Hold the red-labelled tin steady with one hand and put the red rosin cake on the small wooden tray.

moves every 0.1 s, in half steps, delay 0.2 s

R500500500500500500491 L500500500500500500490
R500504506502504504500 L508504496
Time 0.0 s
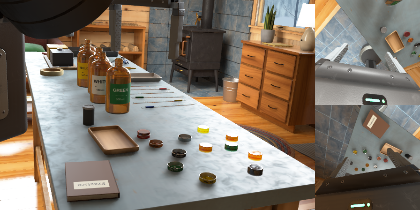C516 R494529420500600500413500549110e526432372 L432531499500600500587500451110e378449470

R501512516504512508482 L520510493502498498479
R505524532505522516500 L536518489504498498500
R506534546505532524491 L551526484506498498490
R508540554505536528500 L559530480506496498500
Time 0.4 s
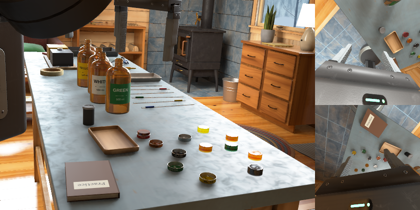C516 R494531422496600502416496554092e528433372 L435532498501600501588500452089e379450470

R506544558505536530491 L561530480506496498490
R506544562503536532500 L559530480506496498500
R506544564501538532491 L559530480506498496490
R508546564499536532500 L559532480506498496500e546518492
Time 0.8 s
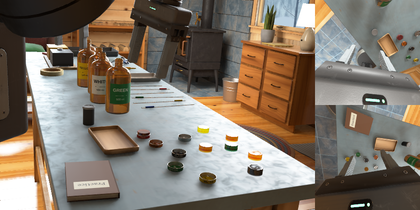C516 R495541436474596509438476575074e540450376 L449540493502600506589501454068e390455470

R508548564499534532491 L557530480506496496489e548516488
R508548562497534532500 L557532480506496498500e548520488
R508548562495534534500 L557532480506498498500e550528490
R508548562493532536500 L559532480506498496500e548540494
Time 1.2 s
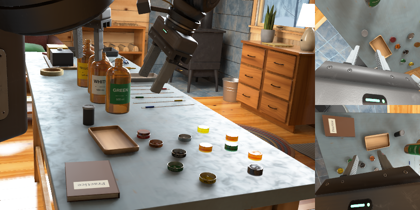C516 R497550448458589516463467587056e546463379 L459545489503599510590501456047e398458468

R506550560491532536500 L557534480504496496500
R506548558491530536500 L555534482504496496500
R504546554489528536500 L555534480506498496500
R504546550487528538500 L557536480508498496500
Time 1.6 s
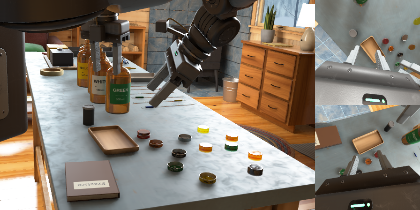C516 R499560460441578522493468594056e549481383 L472553485505599513591501459047e408466466

R504546548487526538500 L555540480506496496500
R504546542485524537500 L553542484506496496500e547544478
R501544538483522537500 L549542486508496496500e545548478
R501542530483520535500 L543544486508496496500
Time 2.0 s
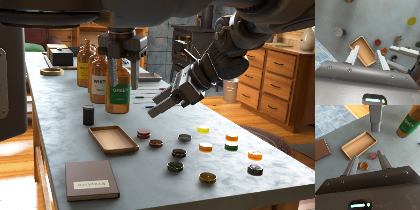C516 R500571472425560528522482596056e546504388 L485562481507598518592501461047e422475460

R501538522485518533500 L536544487508496496500
R499536514489512524500 L524540491506498496500
R500536508496506512500 L514532495
R500528506 L504520498e504522500
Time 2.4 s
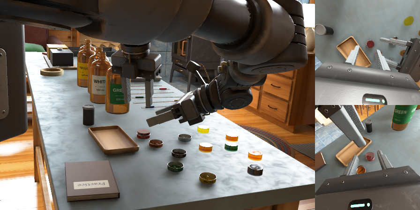C516 R501580477417545532536499593056e539519392 L493571478509597524593500463047e429484455

R498514502 L500508500e500512502
Le500506502
hold
hold
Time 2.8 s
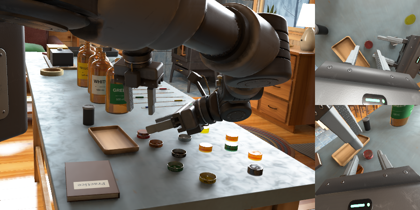C516 R501583478416543533536500593056e537522393 L493574478509597524593500463047e429487455

R484506507 L504508504
R470512513500500500495 L510520508500500500497
R464518513 L512532508e510538494
R472518509500500500495 L510536508e510544496
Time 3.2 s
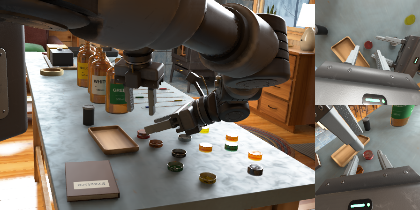C516 R498585479416544533536500593052e535523394 L494576479509597524593500463045e430489454

R482518507 L506538508e510540494
R492514504500500498495 L504534506
R496510500 L502530502
R500502500500500500495 L502524502500498498500
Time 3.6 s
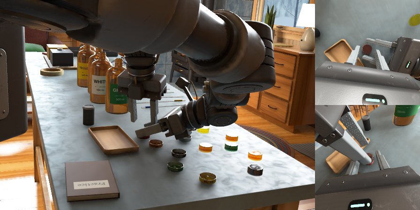C516 R494588480416544533536500593042e532526396 L496583480509597524593500463044e433497453

R500500500 L502518502e500524500
R500500500500500500495 L500512502
hold
R500500500500500500495 L500500500
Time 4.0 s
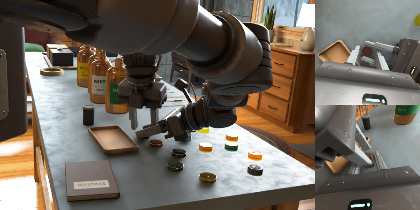C516 R494589480416544533536500593034e532526396 L496588481509597524593500464044e433502452

L500500500502500500495
hold
hold
hold
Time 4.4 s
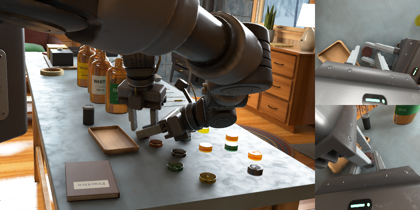C516 R494589480416544533536500593034e531526397 L496588481510596525593500464044e433502452

L500500500498500500495
hold
L500500500500500500495
hold
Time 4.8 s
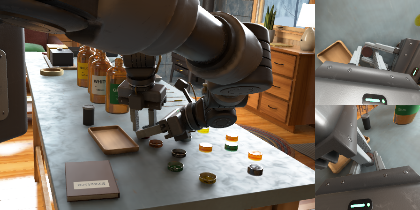C516 R494589480416544533536500593034e531526397 L496588481510597524593500464034e433502452

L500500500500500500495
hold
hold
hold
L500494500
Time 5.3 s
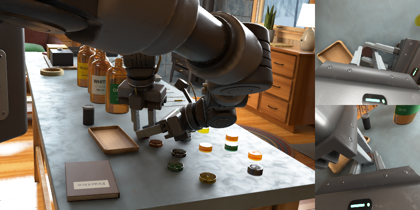C516 R494589480416544533536500593034e531526397 L496588481510597524593500464031e433502452

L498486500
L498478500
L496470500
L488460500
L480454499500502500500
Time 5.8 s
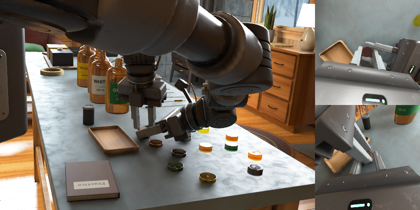C516 R494589480416544533536500593034e531526397 L496585481510597524593500464031e432500453

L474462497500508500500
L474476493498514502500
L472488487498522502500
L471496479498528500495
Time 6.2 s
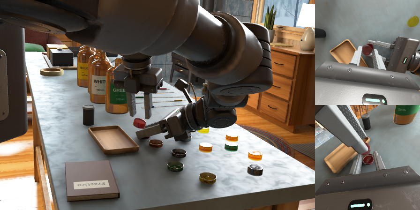C516 R494589480416544533536500593034e531526397 L492576480511596524592500461028e426493459

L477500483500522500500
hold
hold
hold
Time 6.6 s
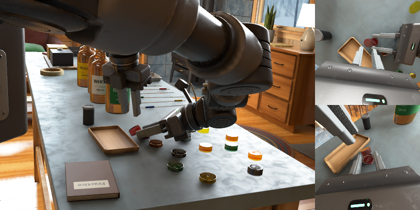C516 R493589481416544533536500593034e531526397 L486576477514597522585500447021e419492465

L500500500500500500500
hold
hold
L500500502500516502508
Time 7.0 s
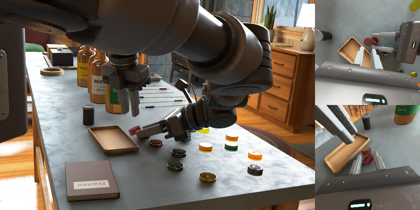C516 R494589480416544533536500593034e531526397 L487576477514597522584500446021e419492465

L502500504498532504519
L502500508498544506500
L502500510496552506500
L502500508496556504500
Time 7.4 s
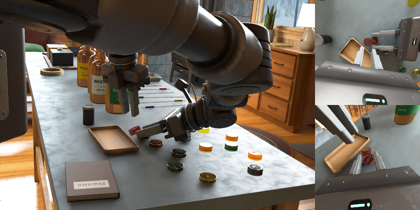C516 R494589480416544533536500593034e531526397 L487576478515597519575501434032e418491465

L502502508498554504500
L500504508498556502500
L502506506498556502500e496490502
L500508506498556500500
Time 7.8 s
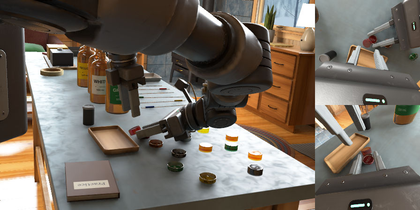C516 R494589480416544533536500593034e531526397 L487576480517598511548502412040e417490466

L502506504500556498500
L500508504500556498500
L502510502500554496500
L502516502500546496500
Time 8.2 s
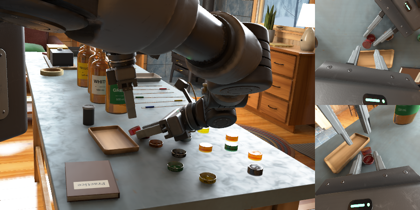C516 R494589480416544533536500593034e531526397 L487577481520598501503501400040e416489467

L502520502500534498500
L502524502500518498500
L502528502500506498500
L502528500
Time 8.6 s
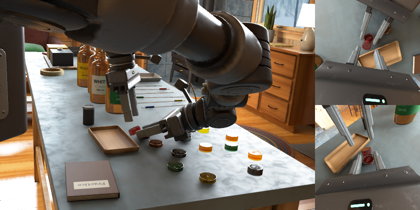C516 R494589480416544533536500593034e531526397 L488581481521598495473501404040e417491466

L502522500500500500500
L502516500
L502512500500500500495
hold
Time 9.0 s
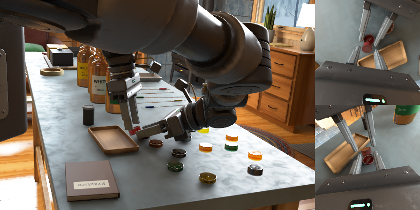C516 R494589480416544533536500593034e531526397 L488586482522597495472501404040e418495466

L500502500
L500500500500500500495
hold
L500500500500500500495
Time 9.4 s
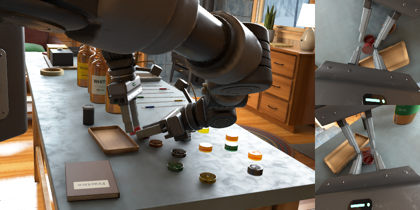C516 R494589480416544533536500593034e531526397 L489588482522597495472501404031e418496466

hold
L500500498500500500495
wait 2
L500500500
hold
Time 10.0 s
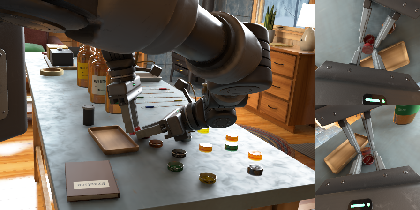C516 R494589480416544533536500593034e531526397 L489588481522597494472501404031e418496466

hold
L498494500
L498486502
L496476502
L494472500500500502500
L490474498504500512500
L486478494505500522500e543470464
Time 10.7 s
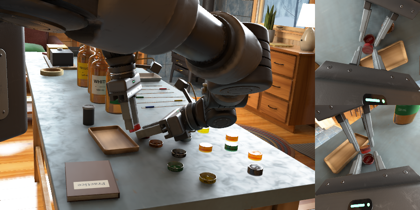C516 R494589480416544533536500593034e531526397 L488584482522597495472501404031e417493466

L479482483507500530500
L471486475509500534500
L463496469511500536500
L461504467511500536500
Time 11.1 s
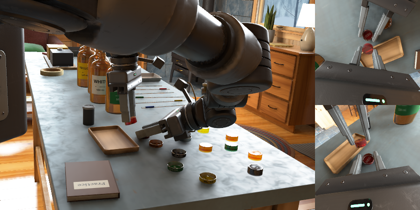C516 R494589480416544533536500593034e532526397 L484580479505600499472500404031e426487458

L465512471509500532500
L471518477507500530500
L481522485505500522500
L490524490504500512500
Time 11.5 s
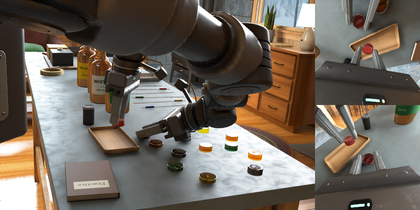C516 R494589480416544533536500593034e532526397 L478581474484599505472500404031e434488450

L494516496
hold
hold
hold
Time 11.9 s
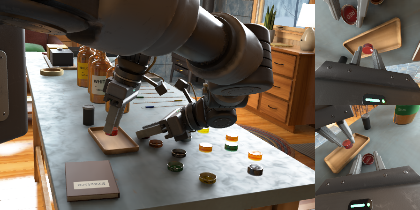C516 R494589480416544533536500593034e532526396 L475585471473596508472500404031e440494444

L500508500
L500518500
L500518500
L500510500
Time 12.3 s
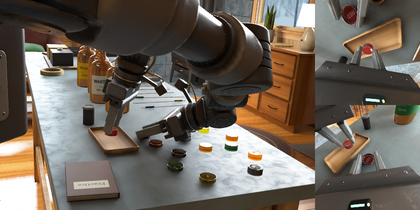C516 R494589480416544533536500593034e532526396 L475586472474596508472500404031e440495444

L500504500
hold
hold
L500504500500500500515
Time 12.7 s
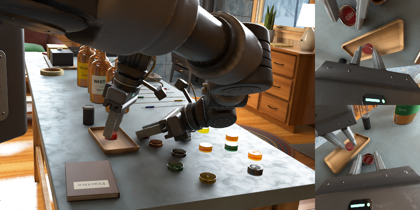C516 R493589480416544533536500593034e532526396 L475588472474596508472500404030e440496443

hold
hold
hold
R500500500500500500520 L500496500
L500484498
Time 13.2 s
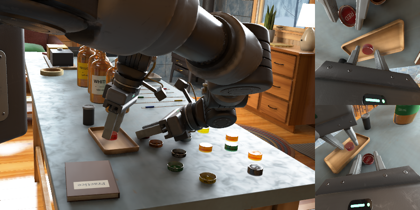C516 R494589480416544533536500593034e532526396 L475588472474596508472500404046e440496443

L500468500
R500498500 L500444500
R502494500 L500426500
R510478494 L498412500
